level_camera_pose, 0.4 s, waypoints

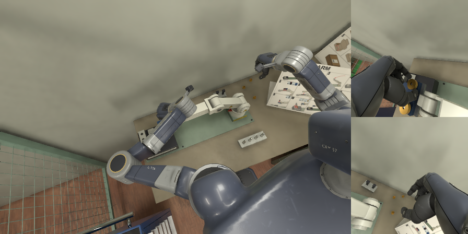R 306 701 510, 0 100 1, -18 -1 98, 19, tips 14 23 124, 15 71 126, 7 43 74, -9 40 66, -22 39 59. L -132 783 354, 0 100 0, 90 0 -43, 18, tips 16 -24 124, 15 -70 126, 6 -43 74, -10 -40 66, -22 -39 60. Base. Camera 1065, -12 91 40, 99 13 0
R576675378500600501482499598019t500500500i500500500m500500500r500500500l500500500 L467696339500600500590500457018t500500500i500500500m500500500r500500500l500500500 B500500500

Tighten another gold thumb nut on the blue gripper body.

Rm499500500l500500499 L467696339500600500591500458010t500496500i501508499l500500499
